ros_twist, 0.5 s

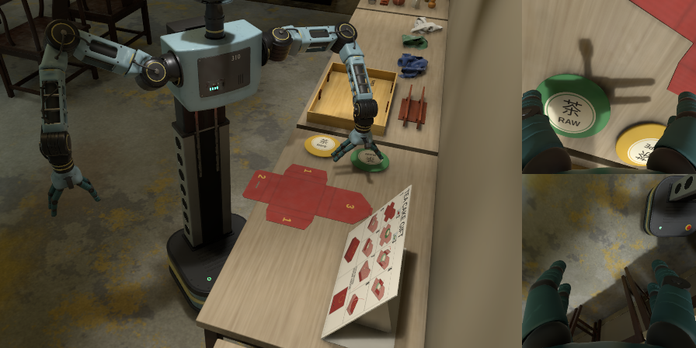R 183 -573 161, 0 0 -100, 0 100 0, 112, tips 19 -66 131, 19 66 131, -19 66 131, -19 -66 131. L 355 442 60, 0 0 -100, -42 -91 0, 112, tips 19 91 115, 19 -90 117, -19 -90 117, -19 90 117. Base. Camera 1393 -669 1157, -65 42 -63, 53 85 2

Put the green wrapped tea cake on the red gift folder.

right_twist: {linear: {x: 0.000, y: 0.000, z: 0.000}, angular: {x: 0.00, y: 0.00, z: 0.00}}
right_gripper: {position: 0.112}
right_thumb: {thumb_x: 0.000, thumb_y: 0.000, thumb_z: 0.000}
right_index: {index_x: 0.000, index_y: 0.000, index_z: 0.000}
right_middle: {middle_x: 0.000, middle_y: 0.000, middle_z: 0.000}
right_ring: {ring_x: 0.000, ring_y: 0.000, ring_z: 0.000}
left_twist: {linear: {x: -0.006, y: 0.052, z: -0.001}, angular: {x: 0.00, y: 0.00, z: -0.02}}
left_gripper: {position: 0.112}
left_thumb: {thumb_x: 0.000, thumb_y: 0.003, thumb_z: -0.002}
left_index: {index_x: 0.000, index_y: -0.003, index_z: -0.003}
left_middle: {middle_x: 0.000, middle_y: -0.003, middle_z: -0.003}
left_ring: {ring_x: 0.000, ring_y: 0.002, ring_z: -0.003}
cmd_vel: {linear: {x: 0.000, y: 0.000}, angular: {z: 0.000}}
